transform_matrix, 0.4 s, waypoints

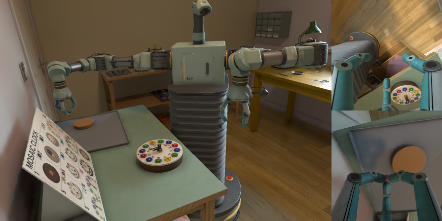R 295 -691 893, 0 0 -100, 10 100 0, 8, tips 0 -11 132, 11 6 132, -11 6 132. L 410 188 947, 0 0 -100, 90 44 0, 80, tips 0 48 147, 42 -24 147, -41 -24 146. Base. Camera 1308 112 1368, -89 -22 -39, -21 97 -6
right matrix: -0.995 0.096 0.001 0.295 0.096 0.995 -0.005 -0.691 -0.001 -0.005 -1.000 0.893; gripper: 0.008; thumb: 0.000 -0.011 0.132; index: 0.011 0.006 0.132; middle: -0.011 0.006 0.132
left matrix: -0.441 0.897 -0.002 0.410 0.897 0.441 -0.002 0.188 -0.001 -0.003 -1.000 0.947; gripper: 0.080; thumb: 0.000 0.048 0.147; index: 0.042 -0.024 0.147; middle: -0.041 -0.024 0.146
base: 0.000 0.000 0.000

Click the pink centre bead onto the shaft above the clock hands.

right matrix: -0.996 -0.089 -0.003 0.355 -0.089 0.996 0.003 -0.530 0.003 0.003 -1.000 0.892; gripper: 0.000; thumb: 0.000 -0.008 0.130; index: 0.008 0.004 0.130; middle: -0.006 0.003 0.129
left matrix: -0.441 0.897 -0.002 0.410 0.897 0.441 -0.003 0.187 -0.001 -0.003 -1.000 0.947; thumb: 0.000 0.048 0.146; index: 0.041 -0.024 0.147; middle: -0.041 -0.023 0.146
